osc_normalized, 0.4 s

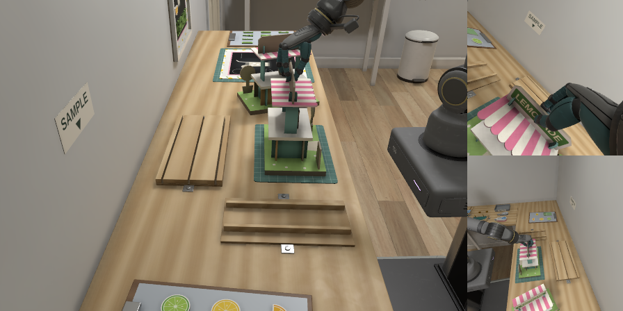R 471 -3 1022, 7 13 -99, 100 5 8, 1, tips 13 31 104, 17 45 106, 3 44 105. Base. Camera 609 879 1385, 0 -84 -55, -100 1 -1

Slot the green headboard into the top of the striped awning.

[0.000, 0.000, 0.000, 0.000, 0.000, 0.000, 0.77, 0.000, -0.038, 0.002, 0.000, 0.039, 0.001, -0.001, 0.041, 0.001, 0.000, 0.000, 0.000]
